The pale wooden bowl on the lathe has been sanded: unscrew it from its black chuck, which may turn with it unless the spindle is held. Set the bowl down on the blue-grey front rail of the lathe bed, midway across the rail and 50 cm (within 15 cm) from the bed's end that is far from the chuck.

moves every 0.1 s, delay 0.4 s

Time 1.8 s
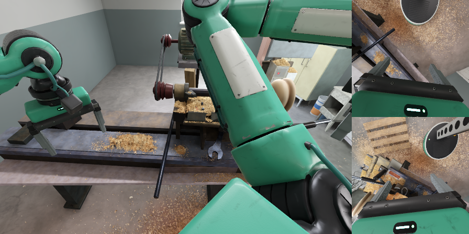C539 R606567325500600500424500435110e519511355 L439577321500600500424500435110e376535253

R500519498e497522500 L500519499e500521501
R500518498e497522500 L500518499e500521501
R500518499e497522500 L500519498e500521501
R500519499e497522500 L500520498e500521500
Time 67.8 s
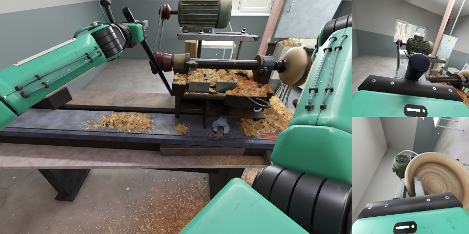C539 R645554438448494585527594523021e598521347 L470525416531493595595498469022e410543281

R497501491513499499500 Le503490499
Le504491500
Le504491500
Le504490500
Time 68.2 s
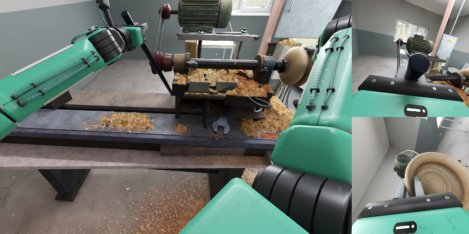C539 R645554436448490585527592528021e600522346 L470527413530493595595498469022e408548281

Le503492499
Le503493499
Le504490500
Le504491500
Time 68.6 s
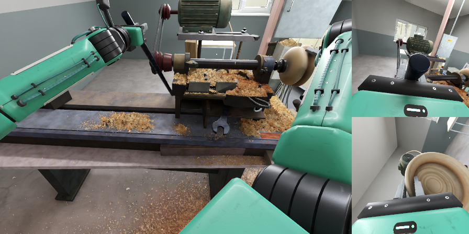C539 R644555434448481583528588538021e601523346 L470527413530493595595498469022e408548281

L500501499e504492501
Le504491501
R497499499 Le504492501
R497499499500499500525 Le504492501
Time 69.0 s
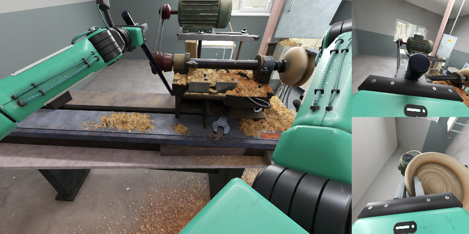C539 R645555434448481583528588538021e601523346 L470527413530493595595498469022e408547281

R497498507490497500500 L500503495499500501500e499501499
R497496517475495501500 L499507488501499500500e493515498
R497496519468494501500 L498511481502498500500
R498498518468494502500 L498513477503498500500
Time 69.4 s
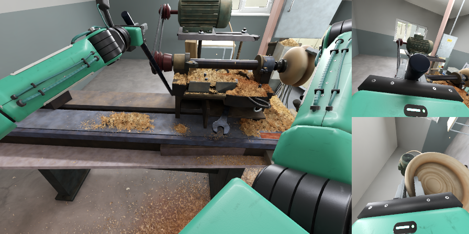C539 R644555434448481583528588538021e601523345 L470527413530493595595498469022e408548280

R500501514475496502460 L498515474504499499500e489541493
R501500505488499501460 L498518471506499499500e490547490
R500498498498500501464 L498521468506498499500e494551488
L499522467506498498500e499553486
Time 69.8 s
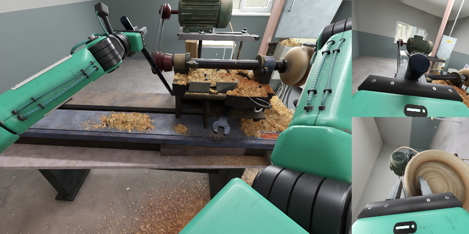C539 R643554441442506581525596510046e600524347 L469530408529490595595498470022e404557279

R500497495505500499500 L502522467507498499500e503552484
R499497491512500498500 L504523468507499501500e505549482
R499496486518500498500 L506524468508502504500e504544479
R499497483522500498500 L510525468510505509500e500538477
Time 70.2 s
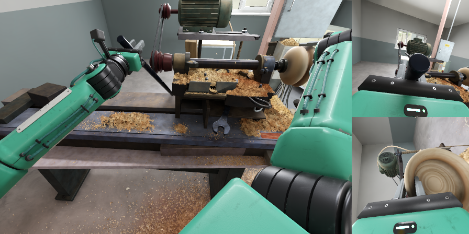C539 R643555445439524575523597488024e603530347 L468538396527479594596498472022e400581274

R500498482523500498500 L512526468510508513500e496532475
R501500483523500497500 L513528469511510516500e497529475
R503501485519500498500 L514530469512511519500e497525475
R503499488514500499500 L514532470512511521500e498521477
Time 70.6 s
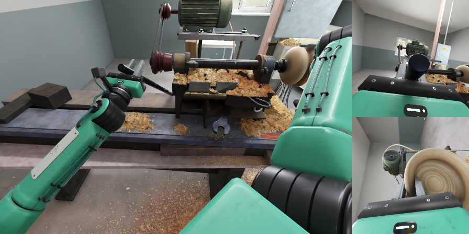C539 R643554442439512578524597504024e601527347 L470550382526467590596503473022e402606265

R502498492509500499500 L514534471512511522500e496516480
R501497495504500500500 L517542468514513528500e496515480
L514544471513511526500e496511484
L514540475512510526500e487497492
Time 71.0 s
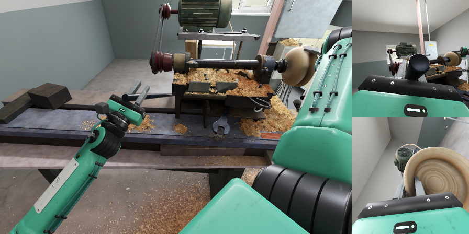C539 R644555435439489578527590534023e604527345 L475565369547459578588531464022e404623252

R499498498 L513543477512509527500e485494494
L512544479512508527500e484491497
L511545481512507527500e483489499
L509547483512505526500e484489499
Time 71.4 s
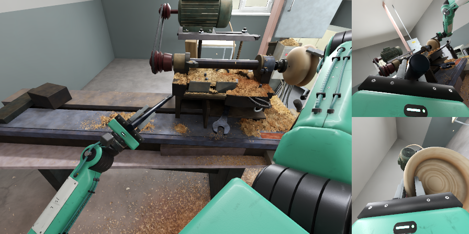C539 R645555434439483578528587541023e605528344 L481582357571466561565566462022e404631243

L508545486511504525500e487489500
L506540489509503522500e489490501
L506535494508501519500e492492504
L505532501507500515500e498494507
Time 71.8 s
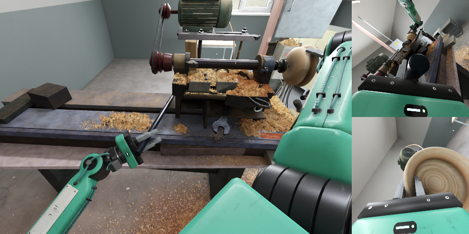C539 R644555434439483578528587541023e605528344 L486603348587487547529592473022e399630239

L503528507506500513500e502494509
L504525508505500511500e504495510
L504521508504499510500
L503517506503499508500
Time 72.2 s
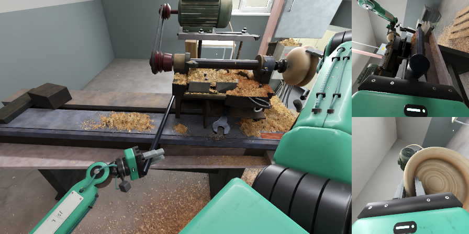C539 R645555434439484578528587541023e605528344 L490622344590508543496599489022e396629238

L501512504502499505500
L501509503502499504500
L501505502
L500502501500499502500
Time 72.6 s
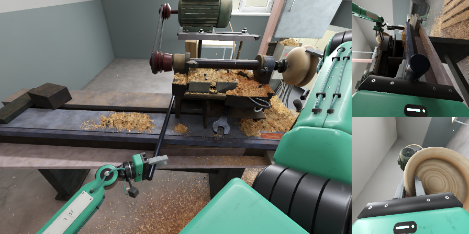C539 R645556434439484578528587541023e605528344 L492635348588518544481598499022e399629241

L499503500501499501530
hold
hold
hold
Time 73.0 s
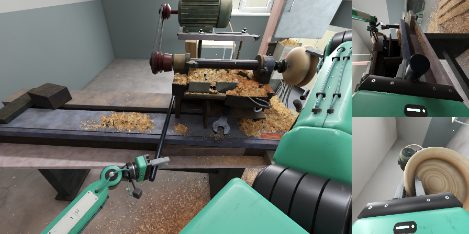C539 R644555434439483578528587541023e605528345 L492640350587521545475597503022e400629242

L495499495
L486496490
L475493485
L467490481
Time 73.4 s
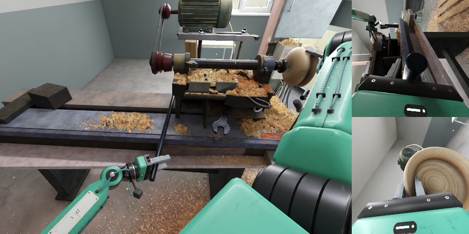C539 R644556434439484578528587541023e605528345 L492640350586521546474597503052e400630242

L463489479
L462489478
L469492482
L485495491
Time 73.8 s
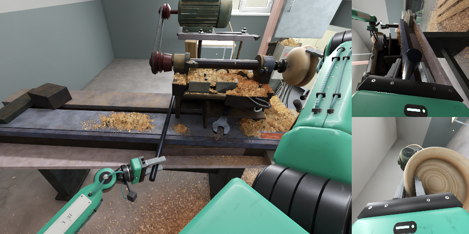C539 R644556434439483578528587541023e605528345 L486639347586522547474597503052e396629238

L497498497
hold
R500497498
hold
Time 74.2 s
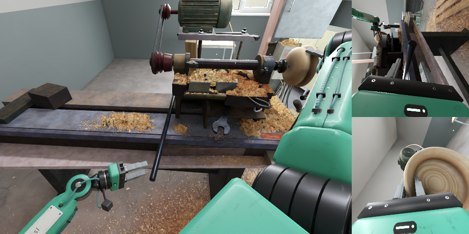C539 R645555434439483578528587541023e605528345 L470635338586521547474597503052e386628227

L499499498
R504494495 L487496492
R509490491 L471491483e483492482
R503483487497502496500 L462489478500499500500
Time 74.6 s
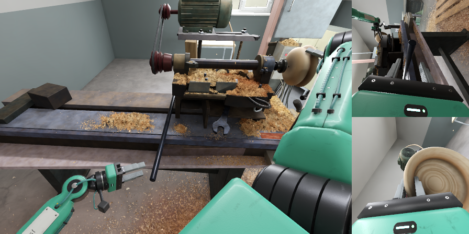C539 R645556434439484578528587541023e605528345 L470635338586521546474597503052e386628226

R492476485493504491500 L461489478500497500500
R483467479490506487500 L461488479500494499500
R481459471489508485500 L461488480500491499500
R476454464490509487500 L462488480500490500500
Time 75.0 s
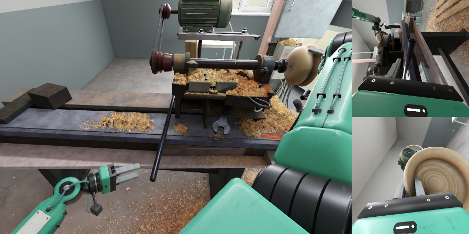C539 R647554432439484578528587540023e606528344 L463633334586521547474597503052e382626222

R469454460492508490500 L462487480500490500500
R458460462493506496500 L462487480500490500500e485485465
R447468466492503503500e437465486 L461488480501490500500e487485465
R436480474492499508500e445466477 L461488481501490500500
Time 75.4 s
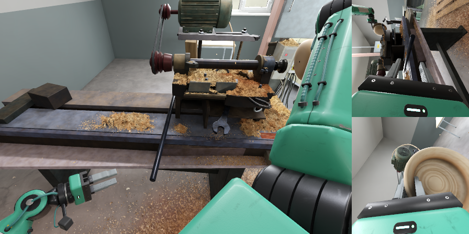C539 R642541424446507584547585523023e589508345 L446629326581521554474597500052e374623207

R429489480491495511500e449473477 L463488481500491500500
R427496485491491513500e458476474 L476492486500494500500
R425499490491489512500e464479473 L491497495
R425500492490487510500e463487479
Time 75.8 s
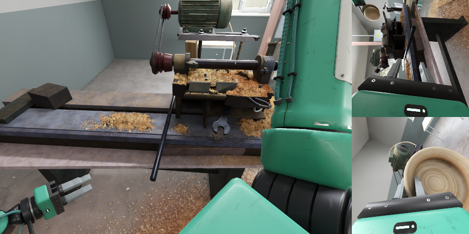C539 R624525408456521587554584507023e561489341 L429623317572521566474597497052e367616190

R424501492490486509500e462493484
R424501491491484507500e471489476
R424500489492483505500e474489475
R426498487493483503500e469496481
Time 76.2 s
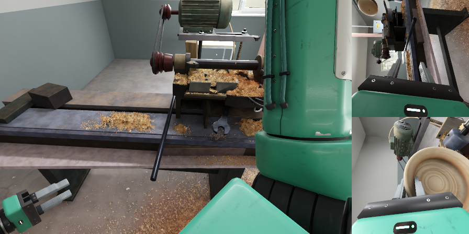C539 R593522402443523578537593500023e542478330 L418620312565521573475597494052e365612181

R426499487494483502500e467500485
R425502488496482500500e478496480 L500499499
R426502488497481499500e481497481
R429502487499480499500e475504489
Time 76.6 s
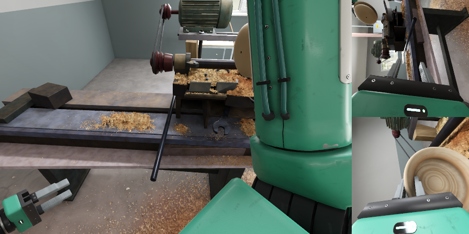C539 R563523400426526562528596494023e528474320 L418620312565521573475597494052e366612180

R428506488500480498500e471509495
R428510490502480498500e481505495
R429512491504480498500e487504498
R432516492506480498500e481511504
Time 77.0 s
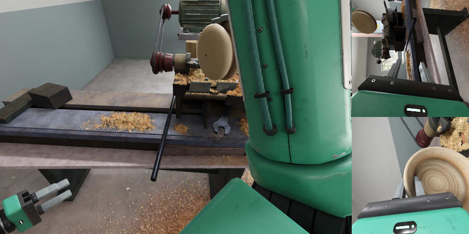C539 R526524395411529535529596495023e517473311 L418620312565521573475597494052e366612181

R433521493507480498500e474518510
R433525496508481499500
R435529498510482499500
R439534498512483499500
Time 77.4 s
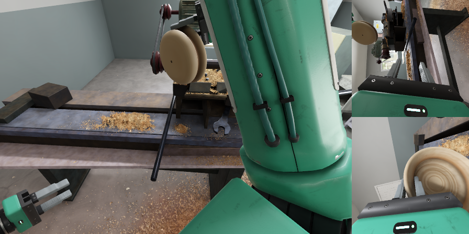C539 R498527391405530511531595505023e508475309 L418620312565521573475597494052e366612181

R441537500513484500500
R443541502515485500500
R446544505517486499500e467542514
R448547506518487498500
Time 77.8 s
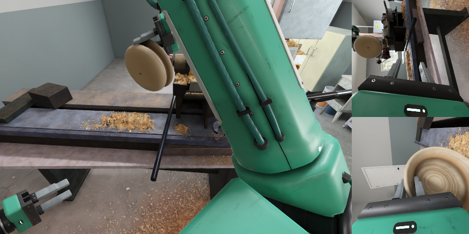C539 R464539389407534485529591529023e496484313 L418620312565521573475597494052e366612180

R449550507520488499500
R451551509522489499500
R453552510523490498500
R453553509525489498500
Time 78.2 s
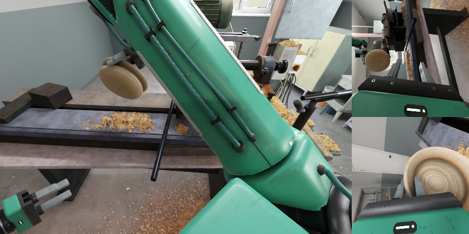C539 R439557390413540472520581555023e483499319 L419620312565521573475597494052e366612180

R453553509527489499500
R453553508528489499500
R454552507529488499500
R458547504527489500500
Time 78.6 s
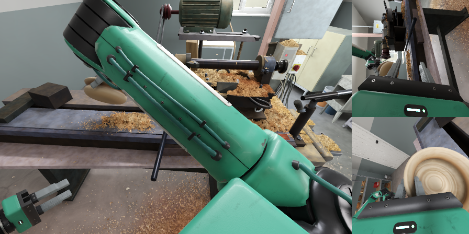C539 R416580394419552472509559580023e472518323 L419620312565521573475597494052e366612180

R463541501525490501500
R468534498523491501500
R472528496520492501500
R478522496516494501500
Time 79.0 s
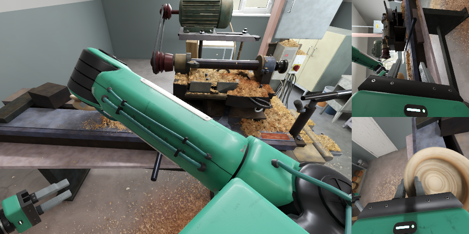C539 R394604398425564481493521598023e464538324 L419620312565521573475597494052e366611180

R484517497512495501500
R491509498508497501500
hold
hold
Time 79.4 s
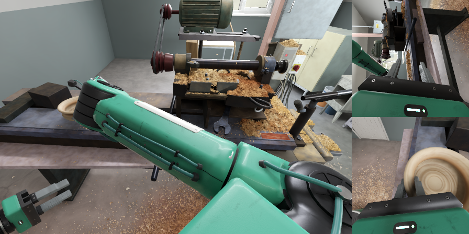C539 R379620397427567492479488597023e461553323 L419620312565521573475597494052e366611180

hold
hold
R502497500 L502499500
R503496500 L503499500
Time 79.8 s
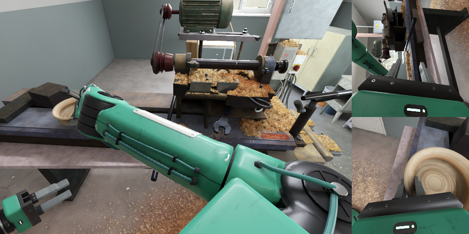C539 R374626396426568497475477594023e461558322 L419620312565521573475597494052e366612180

R504496500502500501500 L503499500
hold
R502498499
hold
R502499500
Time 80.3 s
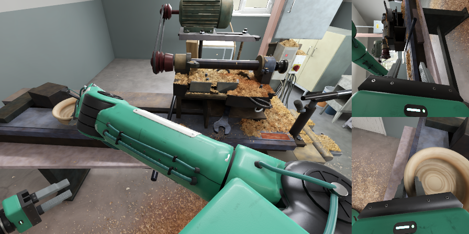C539 R374625397426568497475477594023e460557322 L419620312565521573475597494052e366612180

R502501500
R502503499
R502503499
R502503499
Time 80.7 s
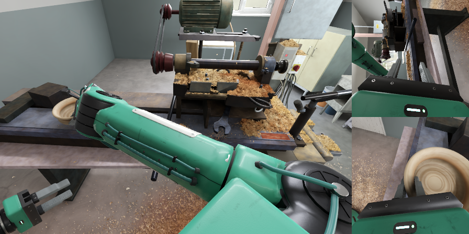C539 R374625397426567497475476594023e460557322 L419620312565521573475597494052e366612180

R502503500
R502503500
R502503500
R502503500
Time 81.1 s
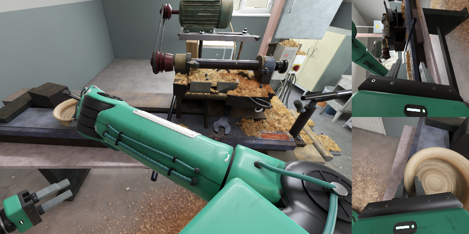C539 R374627396426567497475476594023e460558322 L419620312565521573475597494052e366612180

R502503500
R502503500
R502498499
hold
